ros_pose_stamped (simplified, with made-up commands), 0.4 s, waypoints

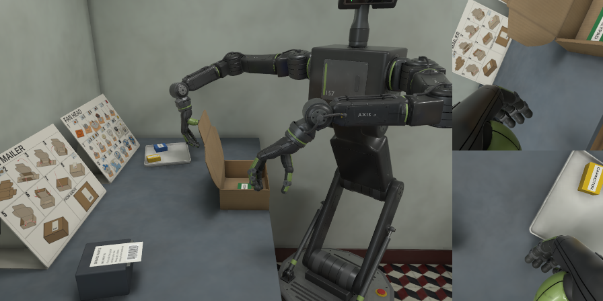R 320 -511 112, -56 56 -61, 46 -40 -79, 71, tips 15 4 124, 21 90 125, 5 90 125, -13 91 122, -27 90 109. L 592 81 183, 25 14 -96, -34 94 5, 50, tips 15 -14 124, 21 -79 125, 4 -79 125, -12 -80 121, -27 -82 109. Base. Camera 1247 587 605, -65 -67 -36, -71 70 -2
right_pose: {position: {x: 0.3199, y: -0.5111, z: 0.1117}, orientation: {x: -0.822, y: -0.360, z: 0.161, w: 0.411}}
right_gripper: {position: 0.0713}
right_thumb: {thumb_x: 0.0150, thumb_y: 0.0036, thumb_z: 0.1244}
right_index: {index_x: 0.0208, index_y: 0.0896, index_z: 0.1251}
right_middle: {middle_x: 0.0045, middle_y: 0.0902, middle_z: 0.1252}
right_ring: {ring_x: -0.0128, ring_y: 0.0906, ring_z: 0.1218}
right_little: {little_x: -0.0269, little_y: 0.0898, little_z: 0.1089}
left_pose: {position: {x: 0.5922, y: 0.0811, z: 0.1827}, orientation: {x: -0.165, y: 0.976, z: 0.050, w: 0.134}}
left_gripper: {position: 0.0504}
left_thumb: {thumb_x: 0.0153, thumb_y: -0.0138, thumb_z: 0.1243}
left_index: {index_x: 0.0209, index_y: -0.0791, index_z: 0.1254}
left_middle: {middle_x: 0.0035, middle_y: -0.0791, middle_z: 0.1255}
left_ring: {ring_x: -0.0123, ring_y: -0.0796, ring_z: 0.1214}
left_little: {little_x: -0.0274, little_y: -0.0821, little_z: 0.1089}
base: {forward: 0.0000, left: 0.0000, turn_left: 0.000}

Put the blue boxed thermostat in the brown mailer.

right_pose: {position: {x: 0.3497, y: -0.6278, z: 0.1029}, orientation: {x: -0.852, y: -0.465, z: 0.089, w: 0.223}}
right_gripper: {position: 0.0722}
right_thumb: {thumb_x: 0.0147, thumb_y: 0.0030, thumb_z: 0.1244}
right_index: {index_x: 0.0208, index_y: 0.0901, index_z: 0.1251}
right_middle: {middle_x: 0.0045, middle_y: 0.0903, middle_z: 0.1252}
right_ring: {ring_x: -0.0128, ring_y: 0.0908, ring_z: 0.1218}
right_little: {little_x: -0.0276, little_y: 0.0925, little_z: 0.1079}
left_pose: {position: {x: 0.5921, y: 0.0810, z: 0.1828}, orientation: {x: -0.165, y: 0.976, z: 0.049, w: 0.134}}
left_gripper: {position: 0.0497}
left_thumb: {thumb_x: 0.0154, thumb_y: -0.0135, thumb_z: 0.1244}
left_index: {index_x: 0.0209, index_y: -0.0788, index_z: 0.1256}
left_middle: {middle_x: 0.0036, middle_y: -0.0792, middle_z: 0.1254}
base: {forward: 0.0001, left: -0.0002, turn_left: 0.000}
